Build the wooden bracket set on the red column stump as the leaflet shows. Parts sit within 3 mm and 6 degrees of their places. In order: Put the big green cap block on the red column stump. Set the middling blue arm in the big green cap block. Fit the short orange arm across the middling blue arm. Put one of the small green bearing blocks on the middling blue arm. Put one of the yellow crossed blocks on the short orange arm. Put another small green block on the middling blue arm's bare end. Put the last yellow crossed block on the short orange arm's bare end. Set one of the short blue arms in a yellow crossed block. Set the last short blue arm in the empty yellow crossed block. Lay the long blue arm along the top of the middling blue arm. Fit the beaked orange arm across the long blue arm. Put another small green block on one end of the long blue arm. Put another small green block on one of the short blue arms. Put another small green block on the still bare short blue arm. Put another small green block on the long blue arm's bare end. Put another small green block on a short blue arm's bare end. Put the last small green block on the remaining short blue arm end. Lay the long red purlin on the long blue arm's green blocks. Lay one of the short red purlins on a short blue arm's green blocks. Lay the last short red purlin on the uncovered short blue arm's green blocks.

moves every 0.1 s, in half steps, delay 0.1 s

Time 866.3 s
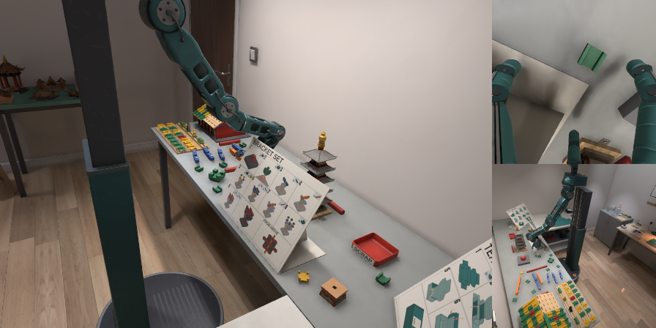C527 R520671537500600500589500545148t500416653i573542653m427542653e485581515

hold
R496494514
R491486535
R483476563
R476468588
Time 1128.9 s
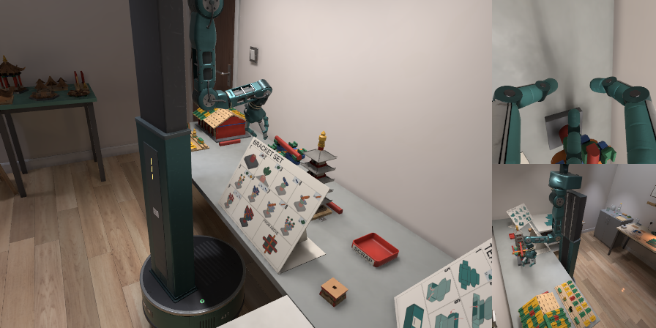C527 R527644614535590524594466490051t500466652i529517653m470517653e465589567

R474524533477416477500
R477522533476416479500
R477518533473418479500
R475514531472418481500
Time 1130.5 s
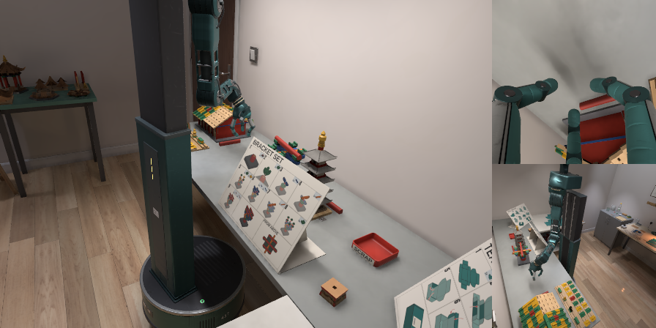C527 R504652639507599515409500541051t500466652i529517653m470517653e468589575

R474502523492410497500
R474500523495408496500
R476500521497408498500
R477500523500410497500
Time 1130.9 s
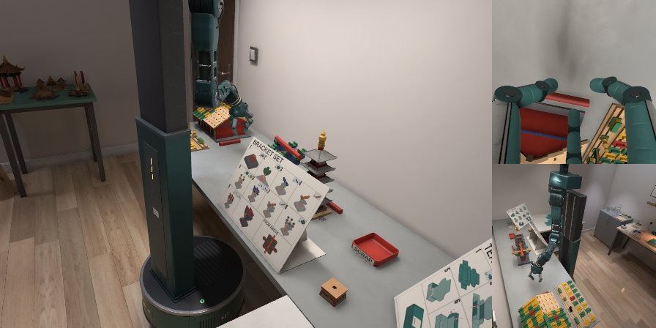C527 R498652645500599512404503473051t500466652i529517653m470517653e467589570

R478500521504414498500
R481500518504420498500
R485500513504438498500
R490502510503456500500
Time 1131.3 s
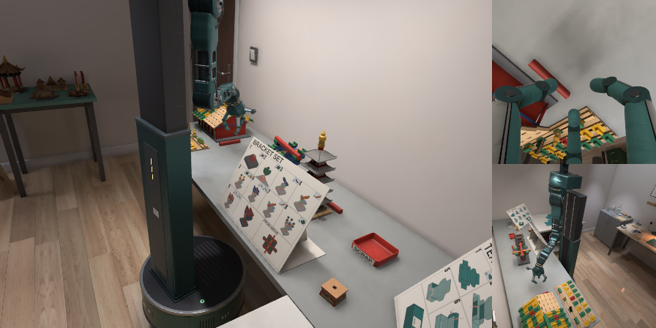C527 R494652649495599512433505426051t500466652i529517653m470517653e466589566

R495502503503476500500
R499500502
R500500500500500500500
hold
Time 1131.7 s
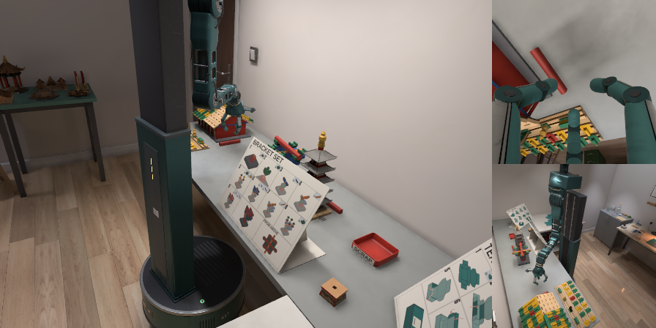C527 R493652650493599512449507414051t500466652i529517653m470517653e465589566

R500502503t500503500i497498500m503498500
R494510521t500508500i495497500m505497500
R488522544t500507500
R482534565i495497500m505497500
R481540576t500504500i495497500m505497500
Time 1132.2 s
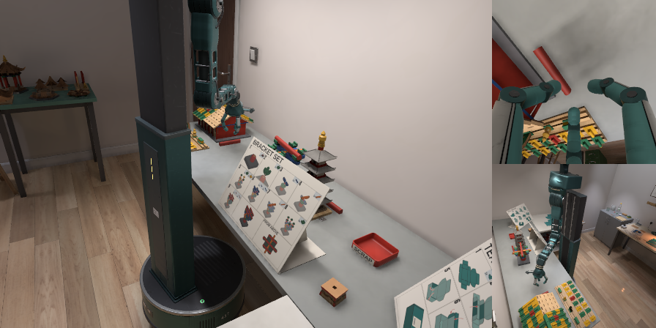C527 R491655655493599512449507414041t500472652i525515653m474515653e467589570

R484536566t500503499i496498498m504497498
R487530546t500510496i488493494m513493494
R492528524t500502499i496498498m504498498
R496528512t500508497i489494496m511494496
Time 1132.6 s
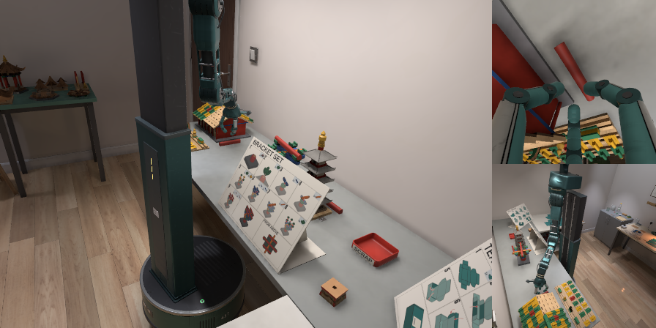C527 R488662668493599511449506414031t500476652i521512652m479512652e470587585

R499518504t500496502i505503503m495503503
Rt500502500i498499500m503498500
Rt500494503i507504504m493504504
R500500500m495503502
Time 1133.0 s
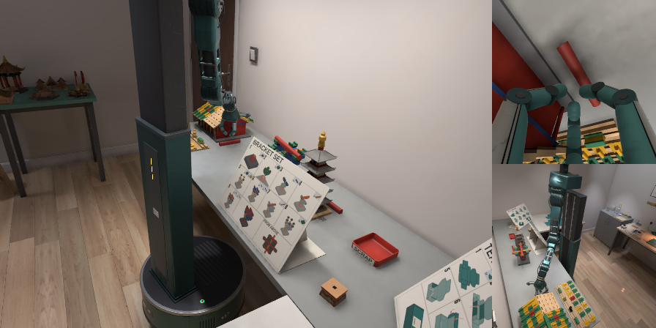C527 R487667670493599512449507414021t500480651i516509650m484509651e470586588

Rt500498502i509505502m496502502
Ri508505500
Ri507504500
hold
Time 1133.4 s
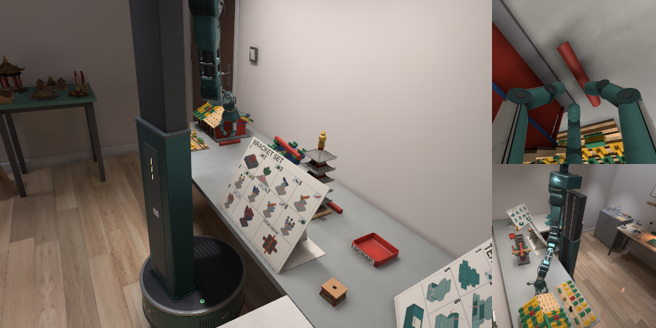C527 R487667670493599512449507414031t500477653i523513652m481511653e470586588

hold
hold
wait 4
R500514500
R500528500
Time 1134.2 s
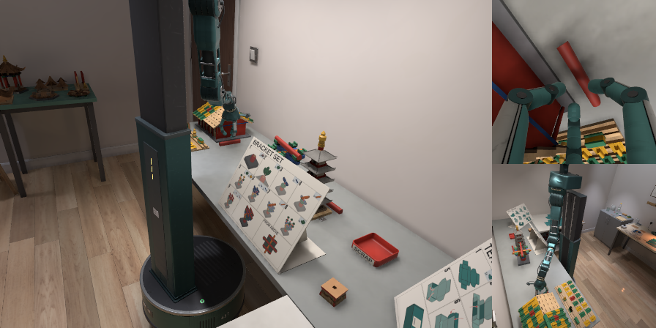C527 R487667670493599512449507414033t500478653i527515652m481511653e470586588

R500534500
R498534499
R500532500
R500526500
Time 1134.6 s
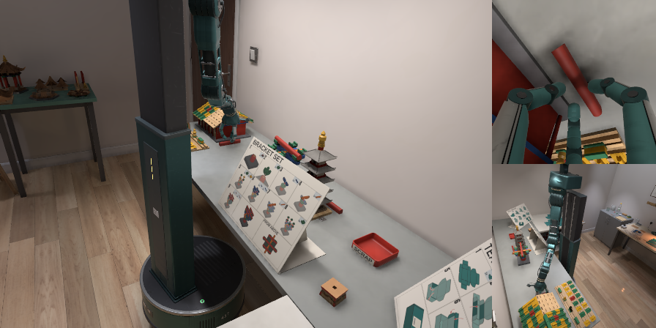C527 R487674670493599512449507414033t500478653i527515652m481511653e471585592

R500514500
hold
hold
hold
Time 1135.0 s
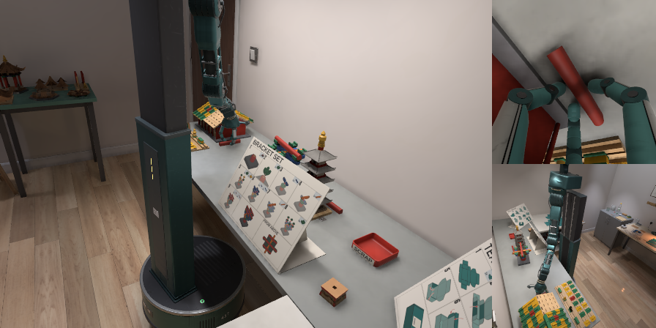C527 R487677670493599512449507414033t500478653i527515652m481511653e471585594

Rt500505500i497498501m503498500
hold
Rt500506500i496498501m503498501
Rt500505500i495497500m503498501
Ri495497499m503498500
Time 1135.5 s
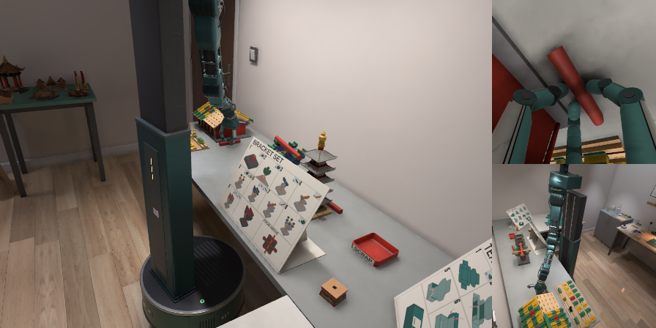C527 R487677670493599512449507414027t500482653i525514653m483510653e471585594

Rm504498500
Rt500501499i494497499m504498500
Rt500502498i493496498
Rm504498500
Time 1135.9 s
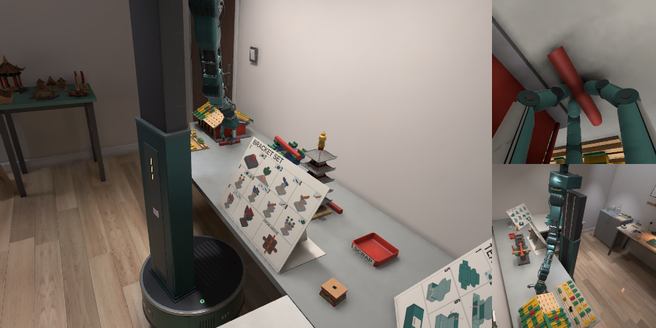C527 R487677670493599512449507414020t500486653i521512654m487508654e471585594

Rt500502498i492496497m505497499
Rm506497498
Rm508496496
R500498500
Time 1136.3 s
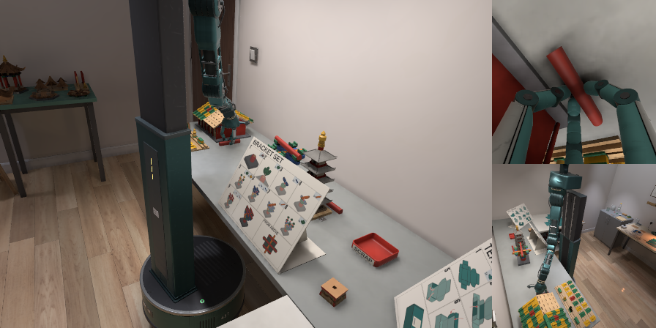C527 R487677670493599512449507414018t500486651i521512654m488507654e471585594

R501482498
R504464495500502500500
R510456490500506500500
R518454481499510502500
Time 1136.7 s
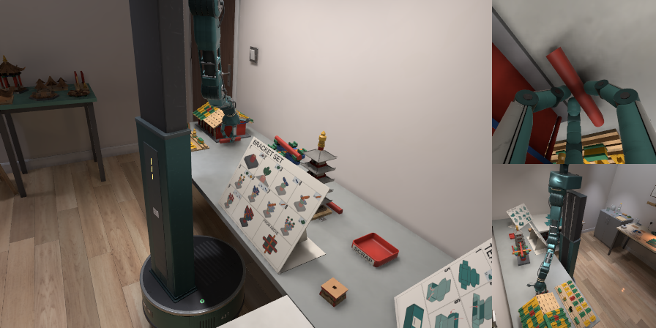C527 R488672669493599512448507415017t500486651i521512654m490506653e471586591

R532448462497520500500
R549442444497530500500
R561434431496536499500
R568428423494540501500
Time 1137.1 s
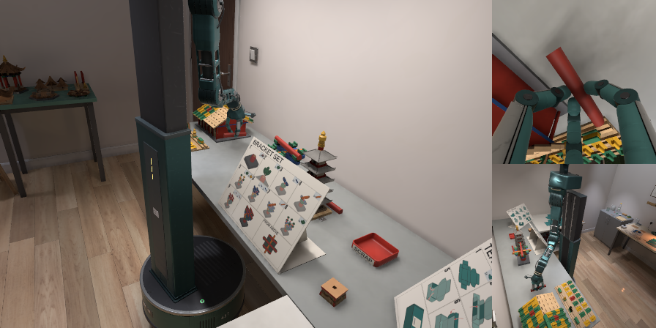C527 R496660660495599512434505425017t500486651i521512654m490506653e469588580

R569428422494540501500
R569428422496540499500
R569430419496542499500
R568434413496544499500
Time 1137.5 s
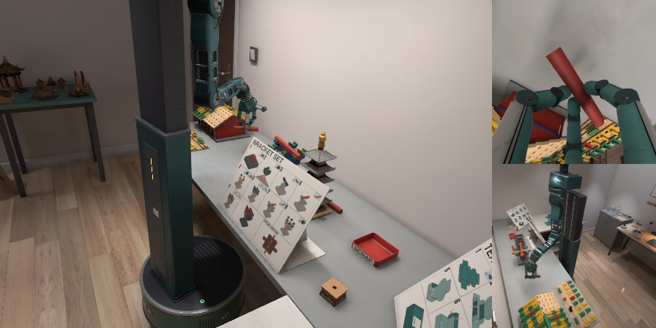C527 R511644643498599510415503448016t500487651i521512654m490506653e467589570

R566440407496546499500
R562446401496546499500
R559454396497548498500
R555464391497548498500
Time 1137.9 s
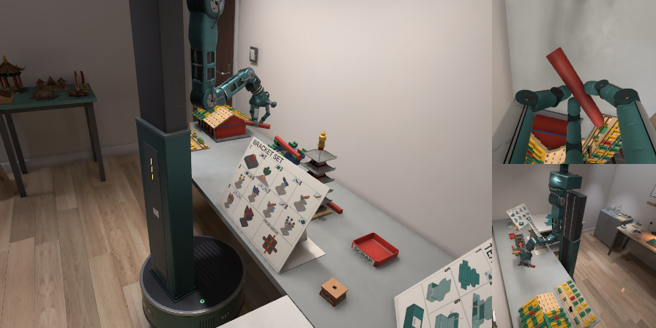C527 R525631622501600509402503480016t500487651i521512654m490506653e464589566

R549472386497548498500
R543482381497550498500
R538490377497552498500
R533496376497552498500
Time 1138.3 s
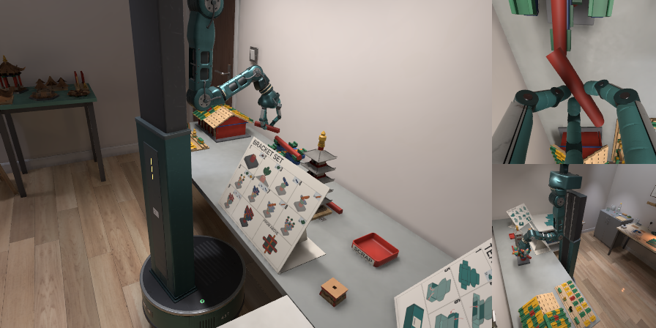C527 R535626596505600507401504517016t500487651i521512654m490506653e460589564

R532500378500550497500
R530502384500546497500
R527508404497538498500
R520516429497528498500
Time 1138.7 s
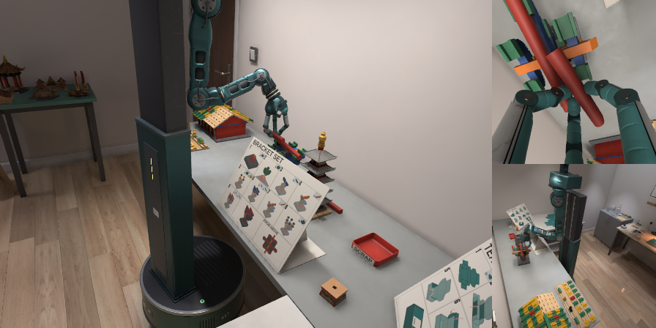C527 R541626571508600506414504550016t500487651i521512654m490506653e458589566

R512526459498518499500
R505528484
R501520496498502499500
hold
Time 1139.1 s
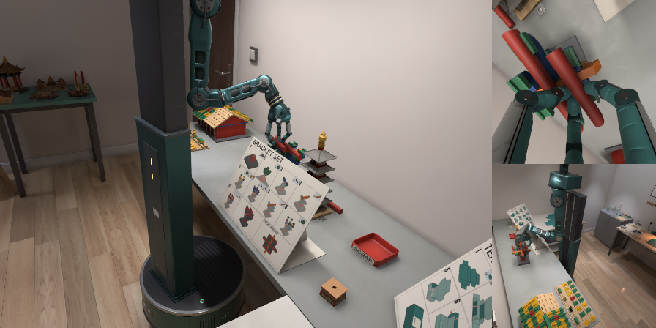C527 R543631563509600504420505559016t500487651i521512654m490506653e459589567

hold
hold
R503502500497502500500
R503506500496504502500
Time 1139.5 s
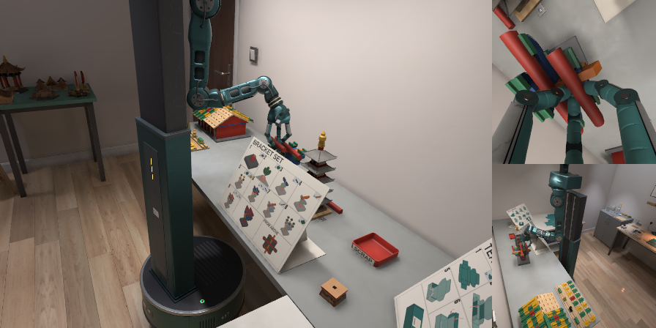C527 R543631563510599503420506560016t500487651i521512654m490506653e459589567

R502510501495506503500
R502510501493506502500
R502508501
R500508500
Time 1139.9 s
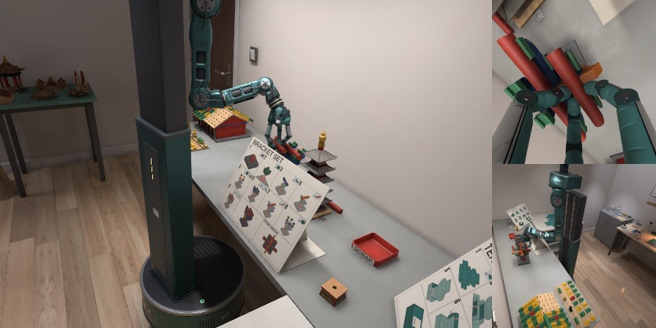C527 R543633563508600499422507562016t500487651i521512654m490506653e460589567

R498508499
R498508499
R500508500500502500500
R500508500500506500500
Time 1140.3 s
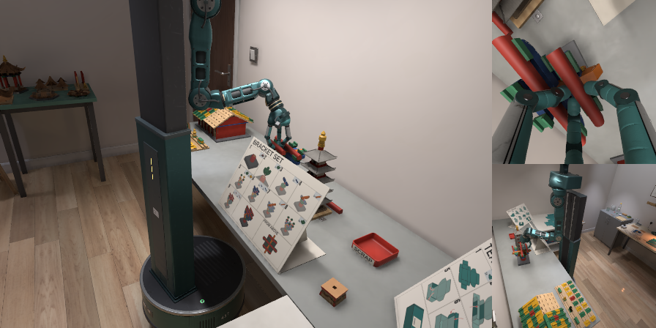C527 R543635563508600499422507563016t500487651i521512654m490506653e460589567

hold
hold
hold
R500500500t500496499i504502500m497502500
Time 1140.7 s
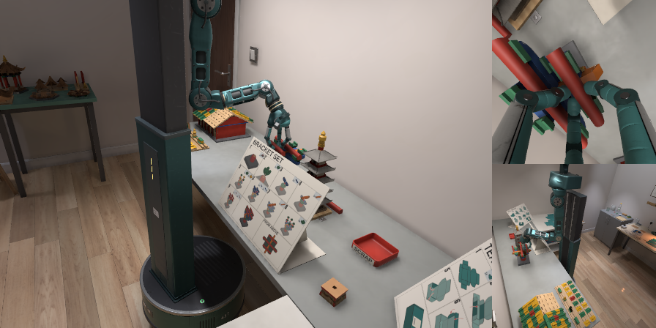C527 R543636563508600499424507564016t500487651i521512654m490506653e460589567

Ri503502499
Rt500496499i503502499
Rt500495501i504502500m497502500
Rm497502499
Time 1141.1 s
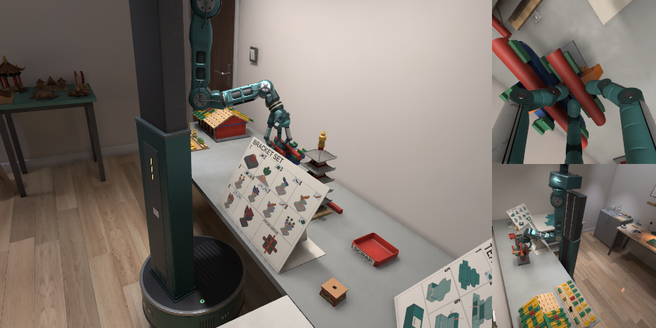C527 R543636563508600499424507564023t500483650i524514653m487507653e460589567

Rt500497502i502501500m497502500
Rm497502500
Rm498501500
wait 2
R500490500
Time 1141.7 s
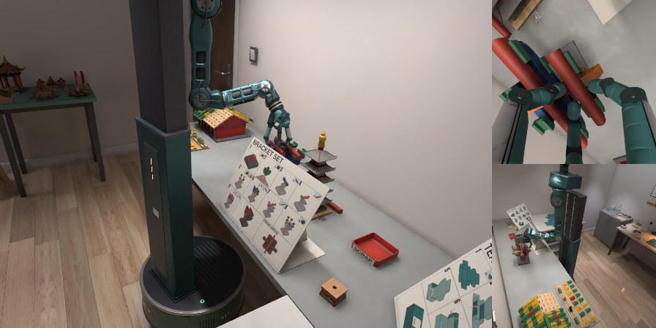C527 R543636563508600499424507564031t500479652i526515653m483510653e460589567

R500480500
R500470500
R500464500
R500468500
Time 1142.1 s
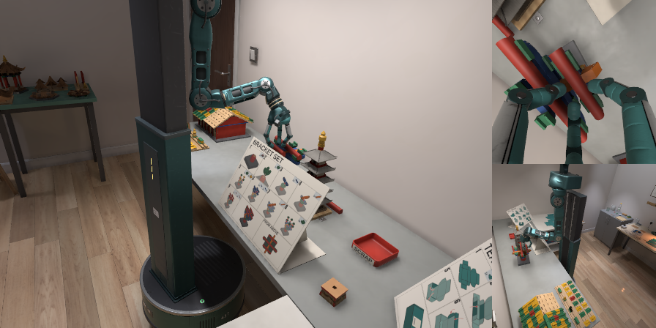C527 R543632563508600499424507564031t500479652i526515653m483510653e461589567

R500480500
R500490500
hold
hold
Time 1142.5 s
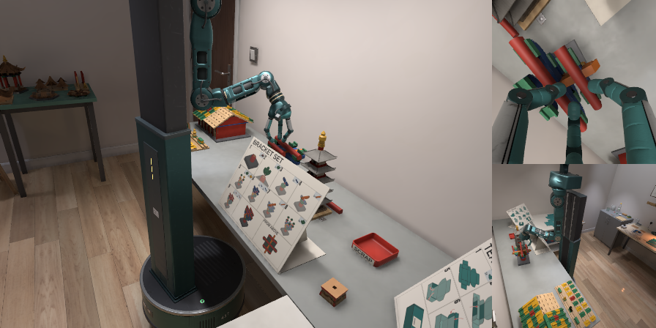C527 R543627563508600499424507564031t500479652i526515653m483510653e462589567

hold
R523500500500498500500t500493501i498499500m492505500
R547500501500496503500t500487501i503502500m487507500
R576500501500494503500t500483500i508505500m483510500
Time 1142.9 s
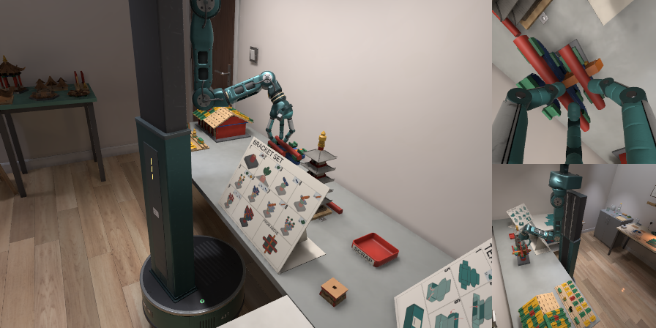C527 R546627563508600499423507564035t500475653i526515653m480512653e464589567

R595500498500492503500t500482500i513508500m483510500
R607500493499490504500t500482500i516509500m483510500
R612500484500488503500t500482500i516509500m484509500
R612500474500488503500t500482499i517510499m484509499
